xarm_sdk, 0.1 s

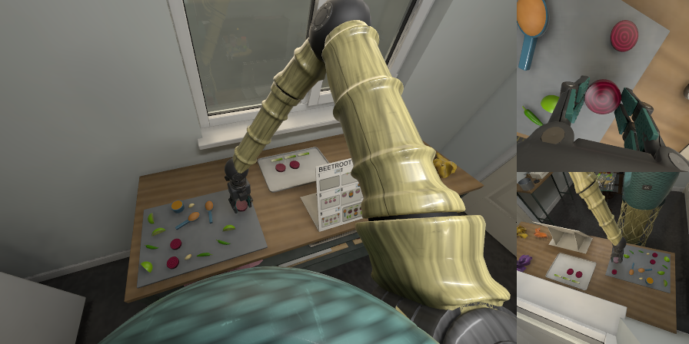R 613 -71 63, 0 -1 -100, 19 -98 1, 55. Base. Head -15 48. Camera 126 -21 816, 65 -17 -74, -26 -97 0
arm.set_servo_cartesian([613.0, -71.4, 62.7, 179.6, 0.3, 10.9])
arm.set_gripper_position(418)
base.move(0.0, 0.0, 0.0)
head.move(-15.0, 48.0)

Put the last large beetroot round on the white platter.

arm.set_servo_cartesian([613.3, -71.8, 66.9, 179.6, 0.4, 10.9])
arm.set_gripper_position(407)
base.move(0.2, 0.0, 0.0)
